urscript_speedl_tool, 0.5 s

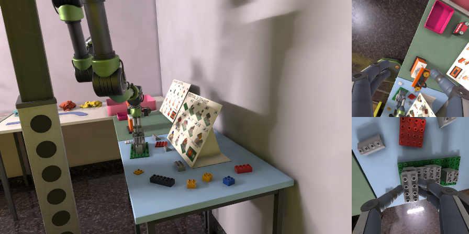R -230 408 1258, 1 100 -5, 14 -5 -99, 25, tips 0 -21 144, 12 21 147, -12 21 146. L -453 128 1640, 0 100 0, 82 0 57, 84, tips 0 51 146, 12 -50 147, -12 -50 147. Base. Camera 492, -2 26 97, 100 6 0

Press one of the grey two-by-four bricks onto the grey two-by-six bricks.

speedl(in_tool([0.001, 0.000, 0.017, 0.00, 0.00, 0.00]), a=5) # right
rq_move(234) # right
set_thumb([0.000, 0.000, 0.000]) # right
set_index([0.000, 0.000, 0.000]) # right
set_middle([0.000, 0.000, 0.000]) # right
speedl(in_tool([0.000, 0.000, 0.000, 0.00, 0.00, 0.00]), a=5) # left
rq_move(84) # left
set_thumb([0.000, 0.000, 0.000]) # left
set_index([0.000, 0.000, 0.000]) # left
set_middle([0.000, 0.000, 0.000]) # left
set_base([0.000, 0.000, 0.000])
